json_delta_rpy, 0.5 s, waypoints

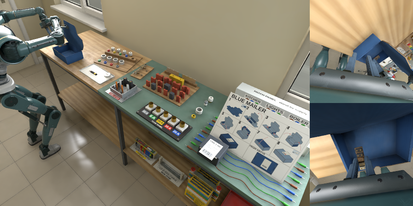R 492 41 934, -1 -1 -100, -5 -100 1, 20. L 504 204 970, -1 -53 -85, 54 -72 44, 29. Base. Camera -266 -1717 1810, 56 49 -67, 66 -75 1

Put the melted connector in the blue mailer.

{"right": {"position": {"x": 0.7, "y": 11.1, "z": -83.6}, "rotation": {"roll": 0.3, "pitch": -0.2, "yaw": 1.1}, "grip": 0.14}, "left": {"position": {"x": 0.0, "y": -0.3, "z": 0.0}}, "base": {"forward": -0.2, "left": 0.2, "turn_left": 0.0}}
